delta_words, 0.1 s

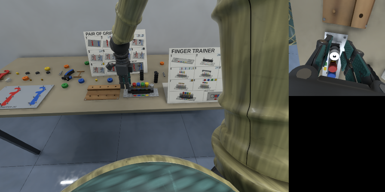R -110 432 518, 0 100 1, 10 0 99, 31. Base. Head -17 46. Camera 511, 0 72 70, 100 0 0

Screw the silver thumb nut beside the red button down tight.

R right 1 down 1 near 11 ccw 29 B500500500
